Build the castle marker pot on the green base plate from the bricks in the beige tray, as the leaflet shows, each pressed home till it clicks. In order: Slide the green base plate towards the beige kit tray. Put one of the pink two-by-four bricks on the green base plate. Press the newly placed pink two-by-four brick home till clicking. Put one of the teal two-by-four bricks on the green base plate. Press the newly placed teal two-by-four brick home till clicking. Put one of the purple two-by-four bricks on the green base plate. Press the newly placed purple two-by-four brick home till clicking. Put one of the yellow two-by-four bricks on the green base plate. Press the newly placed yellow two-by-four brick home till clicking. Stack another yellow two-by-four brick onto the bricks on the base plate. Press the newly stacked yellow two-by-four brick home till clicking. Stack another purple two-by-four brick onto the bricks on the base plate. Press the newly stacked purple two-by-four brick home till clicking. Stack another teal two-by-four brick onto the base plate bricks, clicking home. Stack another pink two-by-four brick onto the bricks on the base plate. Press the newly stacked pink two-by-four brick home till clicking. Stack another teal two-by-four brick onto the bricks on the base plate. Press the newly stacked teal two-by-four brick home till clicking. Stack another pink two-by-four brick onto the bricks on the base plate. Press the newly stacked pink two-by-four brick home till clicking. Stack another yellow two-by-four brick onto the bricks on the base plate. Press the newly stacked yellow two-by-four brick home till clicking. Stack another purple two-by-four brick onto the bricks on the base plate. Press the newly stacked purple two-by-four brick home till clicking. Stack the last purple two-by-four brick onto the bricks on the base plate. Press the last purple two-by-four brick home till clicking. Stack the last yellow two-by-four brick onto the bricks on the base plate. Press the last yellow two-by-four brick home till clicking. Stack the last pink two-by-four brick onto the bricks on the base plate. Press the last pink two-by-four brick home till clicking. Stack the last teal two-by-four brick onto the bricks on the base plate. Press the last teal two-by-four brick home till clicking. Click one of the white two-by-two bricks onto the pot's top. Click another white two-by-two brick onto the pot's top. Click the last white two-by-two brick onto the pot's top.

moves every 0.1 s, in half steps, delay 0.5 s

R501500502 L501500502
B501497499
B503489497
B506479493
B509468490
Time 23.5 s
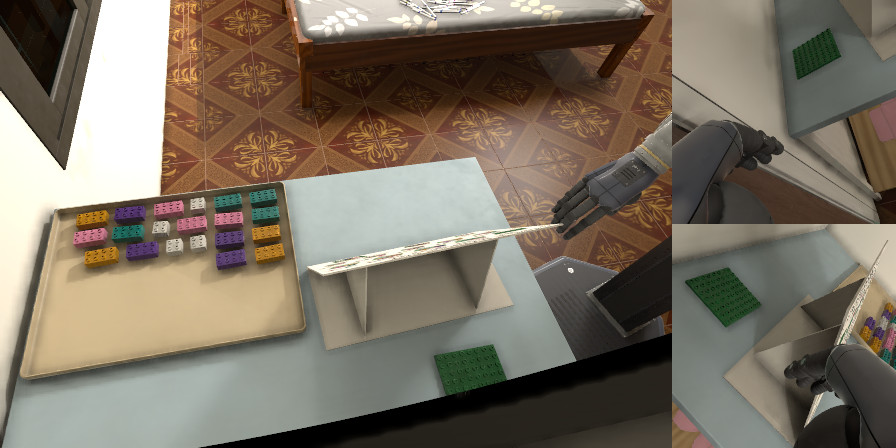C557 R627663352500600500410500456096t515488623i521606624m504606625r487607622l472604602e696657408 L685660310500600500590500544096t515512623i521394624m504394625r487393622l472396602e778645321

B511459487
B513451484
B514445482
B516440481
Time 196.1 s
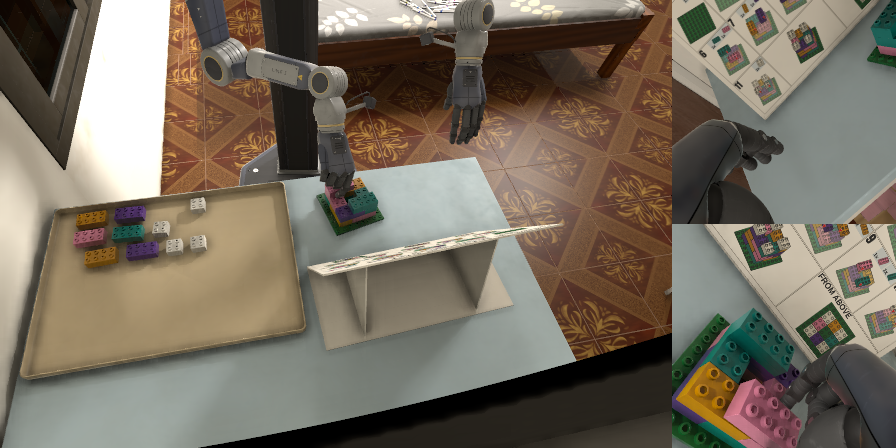C557 R507698399483598491538498407021t514523624i515572625m507545563r490543556l478542551e438664467 L578681437500600500498500600096t515512623i521394624m504394625r488393622l472396602e596576517

R507488486504496468500r500500503l501499504
R508496485503496463500m500500502r500501503l500501503
R510500484505496462500m500500502r500500502l500500502
R510504484505494462500r500500502l500500501
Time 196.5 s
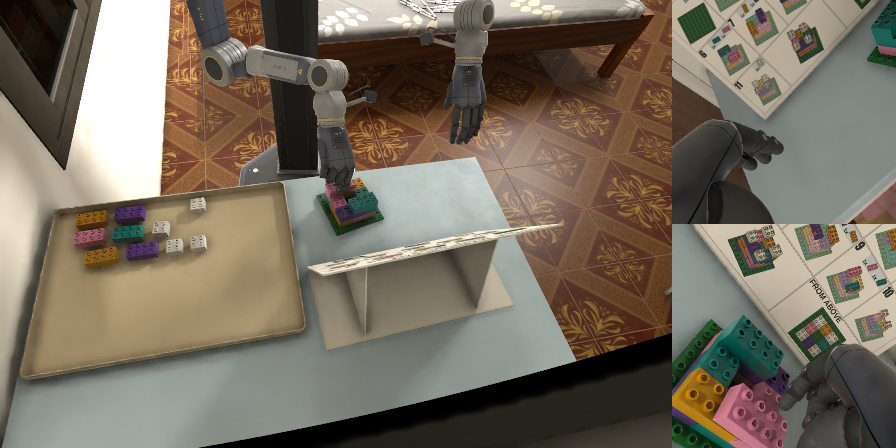C557 R507692399484598491538498407023t515521624i515573625m507544568r490542560l478540555e439663466 L578681437500600500498500600096t515512623i521394624m504394625r488393622l472396602e596576517

R507510489501496470500
R502514496r500500501
R498518501500500497500
R497522503502500499500
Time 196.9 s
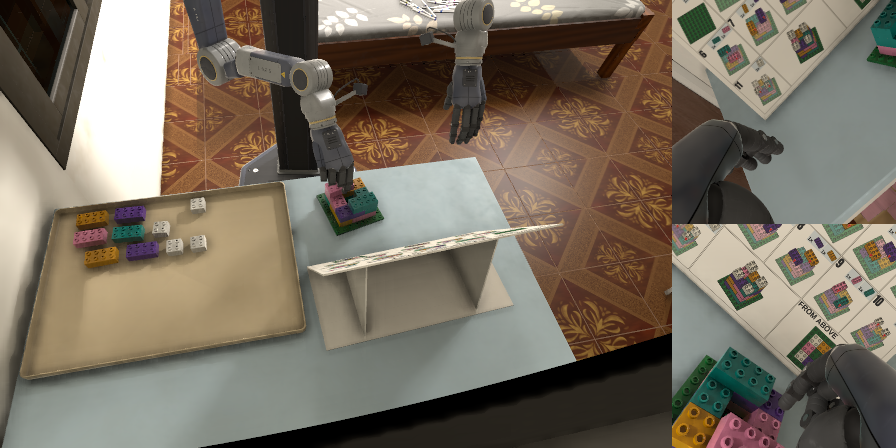C557 R510690395508599494539491408023t515520624i515573625m506543573r490541564l479539559e436664468 L578681437500600500498500600096t515512623i521394624m504394625r488393622l472396602e596576517

R497528503
R497540503t500501501
R497544503t500500501
hold
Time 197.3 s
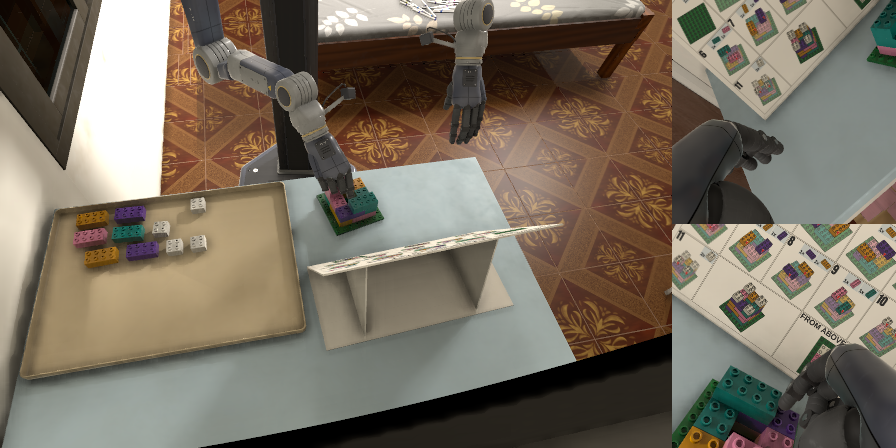C557 R512692393524597495539486409023t515520624i515573625m506543574r490541566l479539559e432666471 L578681437500600500498500600096t515512623i521394624m504394625r488393622l472396602e596576517

R498536501t499500502
R498524501t499499502
R498512501
R498504501
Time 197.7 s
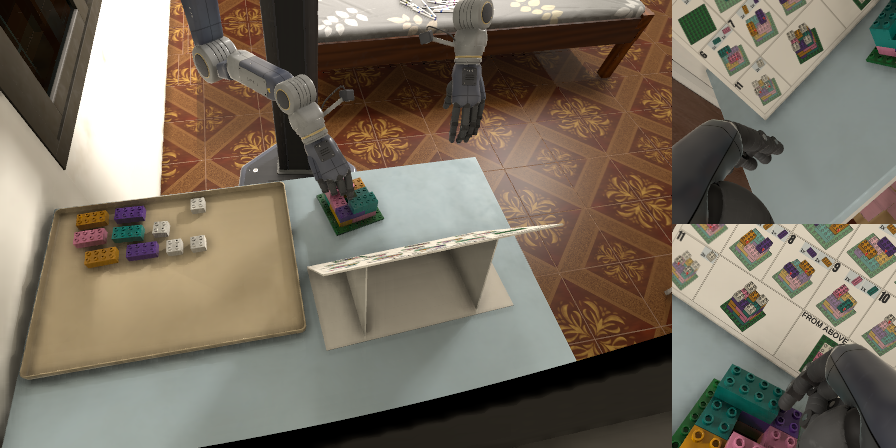C557 R512693393526597495539485409022t515521623i515573625m506543574r490541566l479539559e432666471 L578680438500600500498500600096t515512623i521394624m504394625r488393622l472396602e596576517

R498490501t499498501
R497476503
R488464510498504507500t499499499
R472464523497512521500t500501499
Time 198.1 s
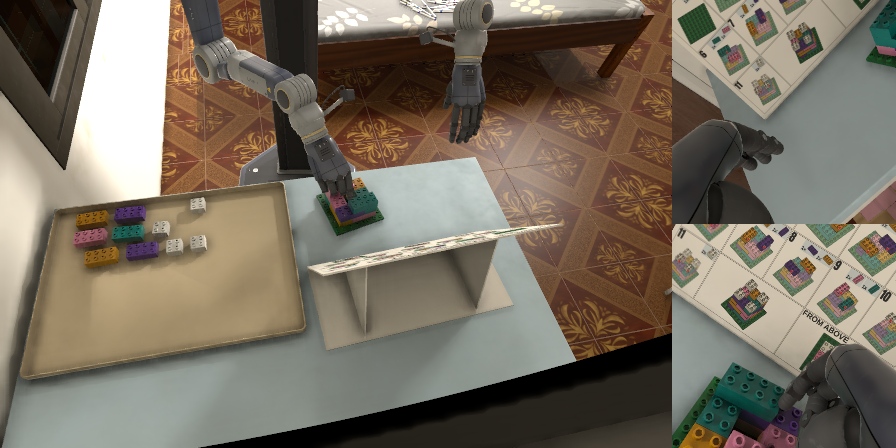C557 R512693393525597497539487409021t516522624i515573625m506543574r490541566l479539559e433666470 L578681437500600500498500600096t515512623i521394624m504394625r488393622l472396602e596576517

R462468532497516531500
R457474533500518534500
R467482525502516527500
R485492513
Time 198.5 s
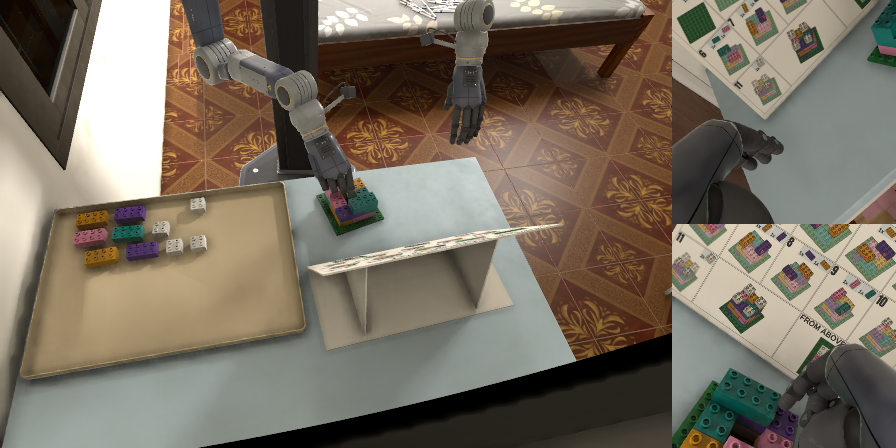C557 R512690393524597496539487409023t515520626i515573625m506543574r490541566l479539559e433666470 L578681437500600501498499600096t515512623i521394624m504394625r488393622l472396602e596576517

R495498504
hold
R498500501498500501500
hold
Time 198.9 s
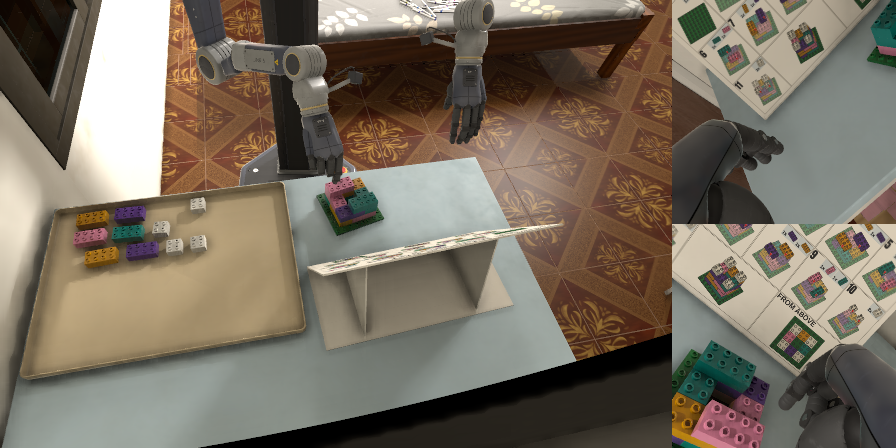C557 R503684399502600494530494405022t515521625i515573625m506543574r490541566l479539559e435665470 L578681437500600500498500600096t515512623i521394624m504394625r488393622l472396602e596575517

hold
R482500497501500502500
R463500490500500503500
R442498481500502503500
R426500474501502504500
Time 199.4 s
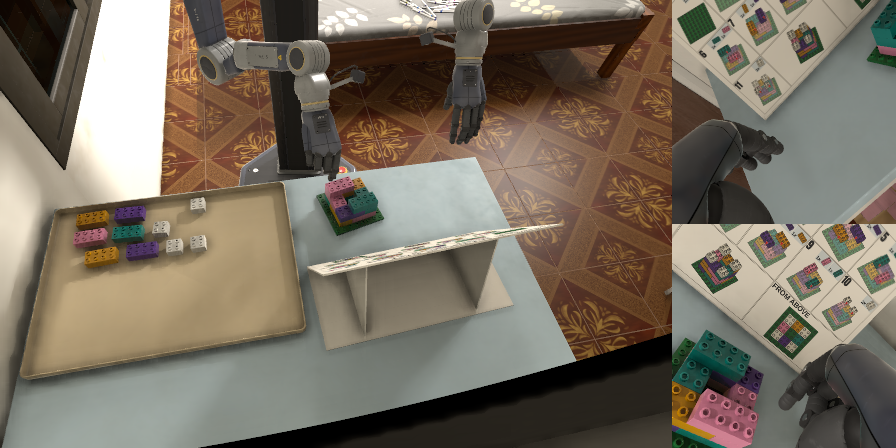C557 R502683400498600494528495404022t515521625i515573625m506543574r490541566l479539559e435665469 L578681437500600501498499600096t515512623i521394624m504394625r488393622l472396602e596576517

R408502468
R400504464500500503500
R395506462498502504500
R395508462499502506500
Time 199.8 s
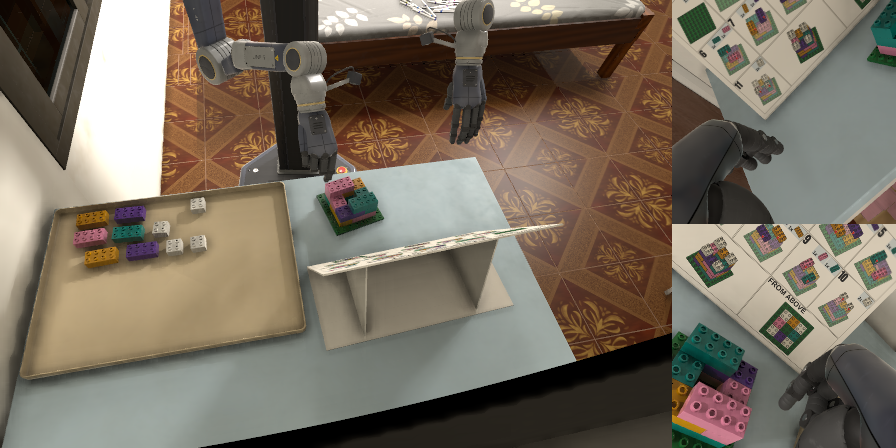C557 R498684399497600494528495404022t515521625i515573625m506543574r490541566l479539559e434665470 L578681437500600500498500600096t515512623i521394624m504394625r488393622l472396602e596576517

R394510464
R395510462498500504500
R397510464498502504500
R397510464501502504500
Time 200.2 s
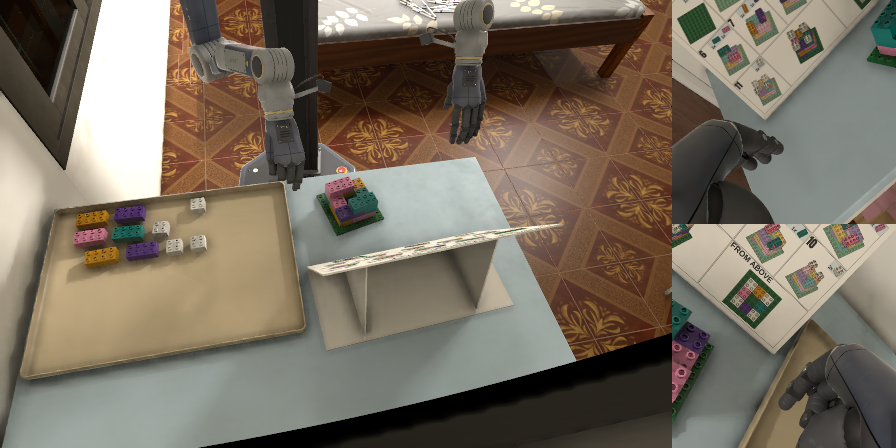C557 R480684392495600495527497404022t515521625i515573625m506543574r490541566l479539559e429667474 L578681437500600500498500600096t515512623i521394624m504394625r488393622l472396602e596576517

R395510462501502504500
R395512462498502504500
R395510462
R397510464498500504500
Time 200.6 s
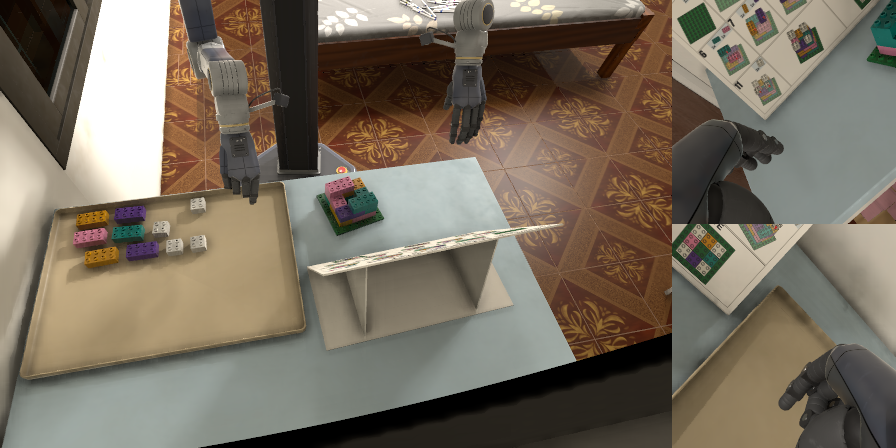C557 R457686384491599495527497404022t515521625i515573625m506543574r490541566l479539559e425668477 L578681437500600500498500600096t515512623i521394624m504394625r488393622l472396602e596576517

R397510464499502506500
R395512462
R395510462500502503500
R395510465498502504500
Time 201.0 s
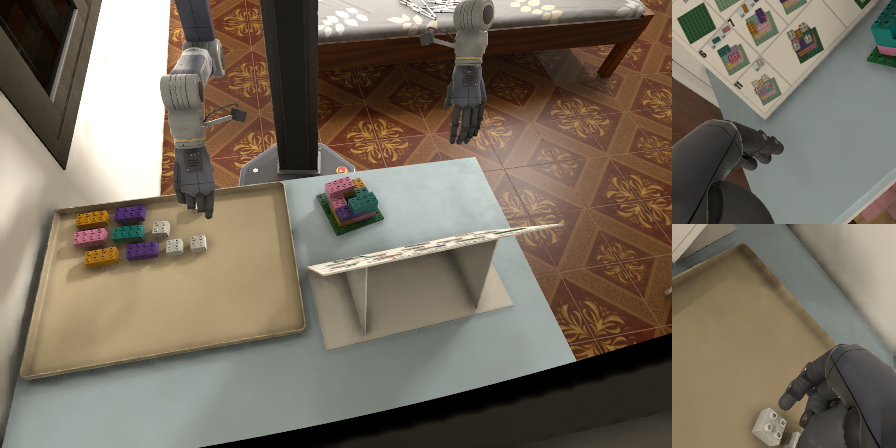C557 R434689376488599495526498403022t515521625i515573625m506543574r490541566l479539559e423667474 L578681437500600500498500600096t515512623i521394624m504394625r488393622l472396602e596576517

R397512464498502504500
R400512464498500504500
R409514469499500506500
R423516473
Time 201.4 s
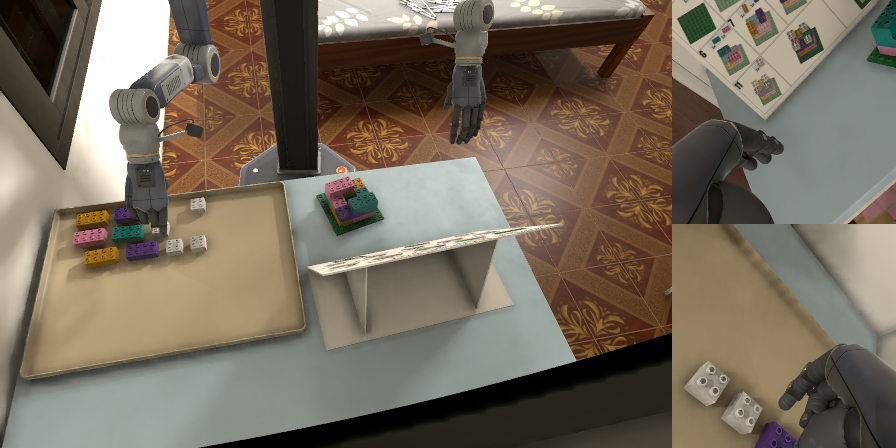C557 R411692367485599495525499403022t515521625i515573625m506543574r490541566l479539559e420665467 L578681437500600500498500600096t515512623i521394624m504394625r488393622l472396602e596576517

R445518481498502504500
R468516490
R486514496
R494508499
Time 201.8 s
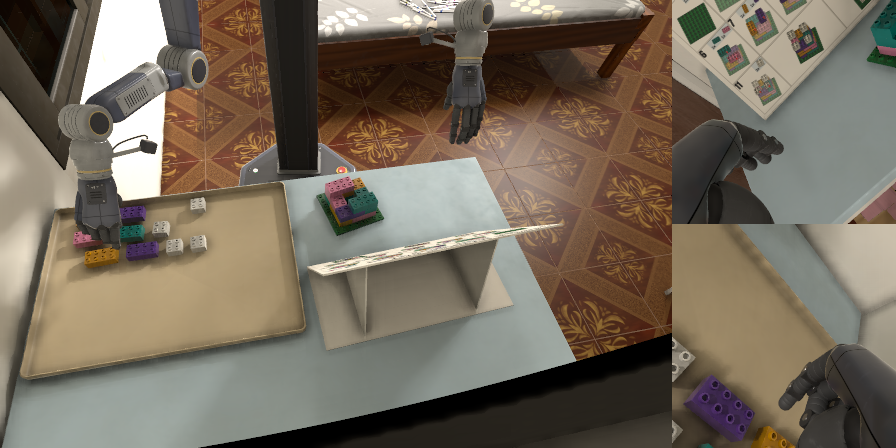C557 R388694359483598495524499403022t515521625i515573625m506543574r490541566l479539559e414661457 L578681437500600500498500600096t515512623i521394624m504394625r488393622l472396602e596576517

R500506503
R500506503
hold
hold
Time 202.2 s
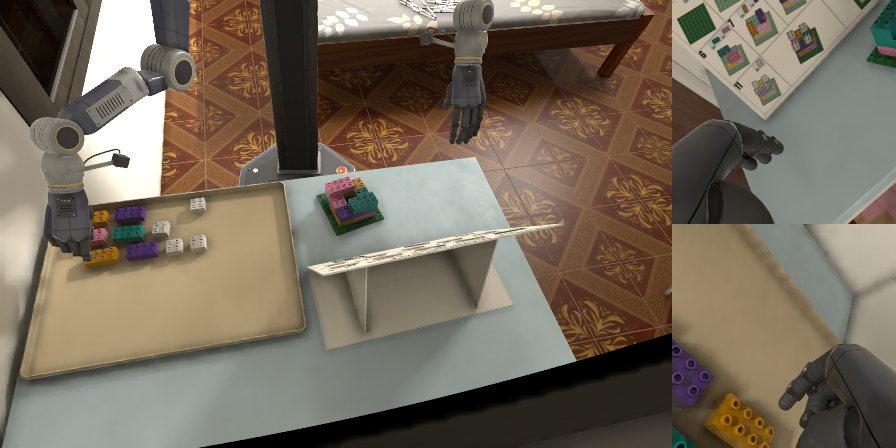C557 R376698355480598495523500403022t515521625i515573625m506543574r490541566l479539559e409657451 L578681437500600500498500600096t515512623i521394624m504394625r488393622l472396602e595576517

hold
R497512500
R496524498
R496526498
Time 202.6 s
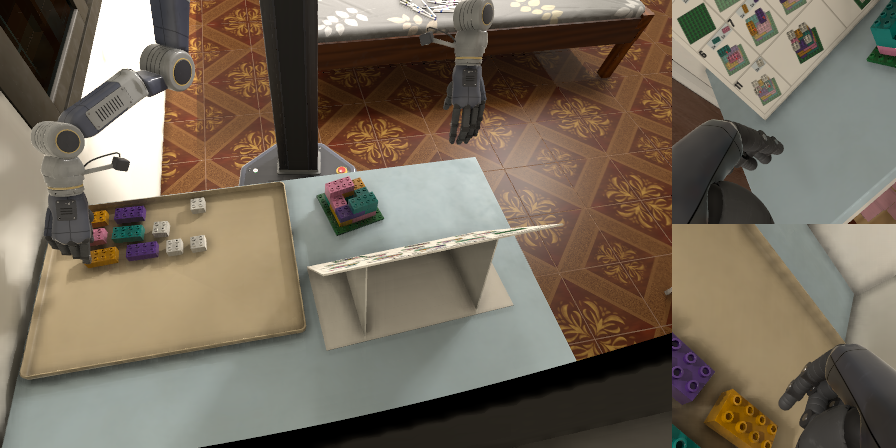C557 R375700355480598495523500403022t515521625i515573625m506543574r490541566l479539559e409657451 L578681437500600500498500600096t515512623i521394624m504394625r488393622l472396602e595575517

R497520500
R498514501
R501510502
R501506502
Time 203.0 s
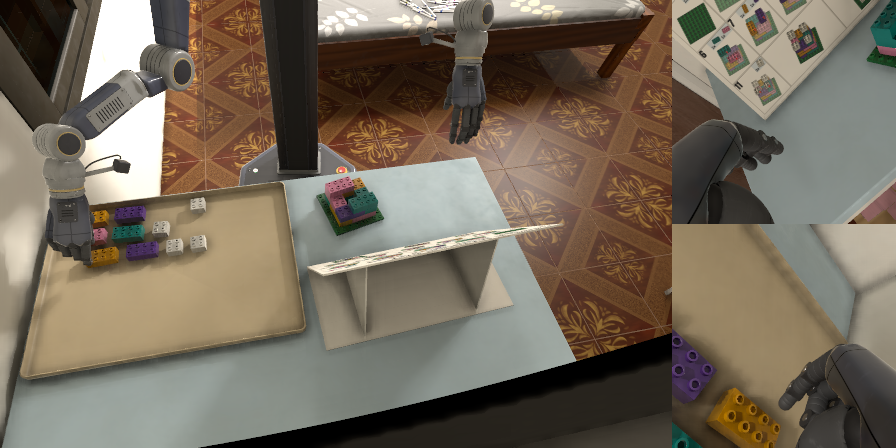C557 R375702354480598495523500403022t515521625i515573625m506543574r490541566l479539559e409657451 L578681437500600500498500600096t515512623i521394624m504394625r488393622l472396602e595575517

hold
hold
R498498501
Rt500505500i500496500
